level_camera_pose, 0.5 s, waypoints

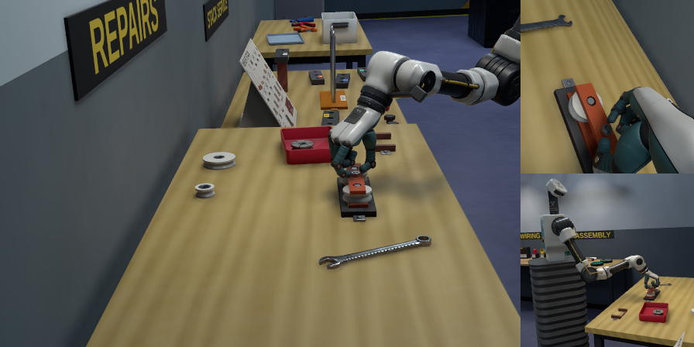R 168 487 1339, 1 100 1, -83 1 -56, 13, tips 18 28 106, 18 67 107, 6 44 74, -10 41 65, -22 40 58. Base. Camera 534, -1 33 94, 100 4 0
R542622585501600501417501444013t500500500i500500500m500500500r500500500l500500500 B500500500

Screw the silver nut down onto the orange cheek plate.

R542622584501600500505500400013t500499500m499500501r500499501l500500501
